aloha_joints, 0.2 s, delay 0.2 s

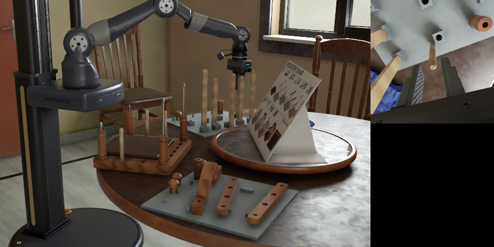R joints -35 72 33 0 75 -19, 596 375 142, 0 0 -100, -81 58 0, 28. Torso joints 546. Base. Camera 1184 -1518 535, -39 88 -27, 91 40 1
[-0.611, 1.254, 0.581, -0.004, 1.307, -0.339, 0.25, 0.546, 0.000, 0.000, 0.000]

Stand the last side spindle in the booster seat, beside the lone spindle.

[-0.611, 1.296, 0.591, -0.004, 1.255, -0.338, 0.25, 0.546, 0.000, 0.000, 0.000]
